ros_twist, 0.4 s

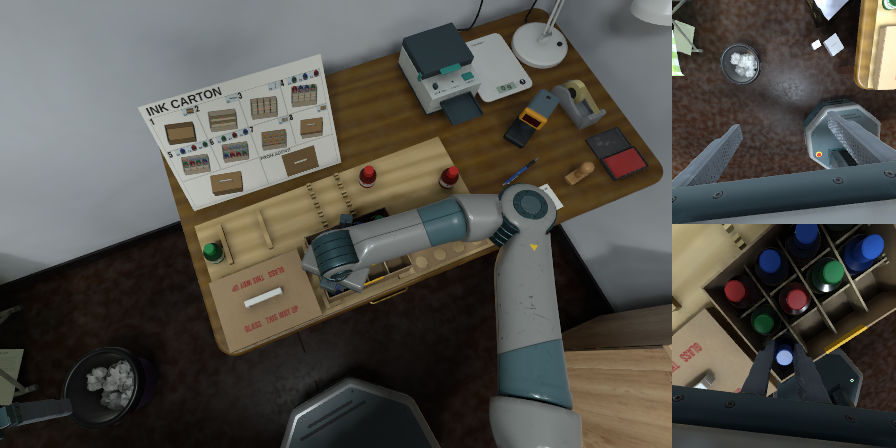R 505 -176 77, -1 0 -100, -78 -63 1, 28. L 498 393 299, 0 0 -100, 0 -100 0, 128. Base. Camera 358 -89 993, 28 -16 -95, -48 -88 1

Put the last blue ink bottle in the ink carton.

right_twist: {linear: {x: 0.006, y: -0.009, z: 0.065}, angular: {x: 0.02, y: -0.01, z: 0.00}}
right_gripper: {position: 0.033}
left_twist: {linear: {x: 0.000, y: 0.000, z: 0.000}, angular: {x: 0.00, y: 0.00, z: 0.00}}
left_gripper: {position: 0.128}
cmd_vel: {linear: {x: 0.000, y: 0.000}, angular: {z: 0.000}}
